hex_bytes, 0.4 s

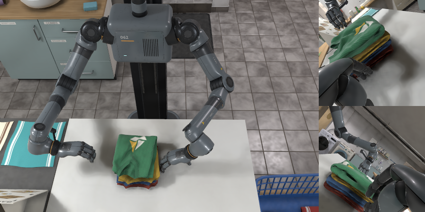R -334 1174 629, 56 82 -5, 82 -57 -8, 10, tips 16 33 123, 25 60 125, 6 60 124, -14 61 121. L 37 1260 626, 0 100 0, 100 0 2, 96, tips 17 13 122, 29 -106 123, 6 -107 124, -18 -107 121. Base. Camera 1284, -2 80 60, 100 3 0

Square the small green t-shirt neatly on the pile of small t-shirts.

800800800800800800E4A8008008008008008008008008008008008007FF8567C8800800800000800800800800800800800800800800800800800800800
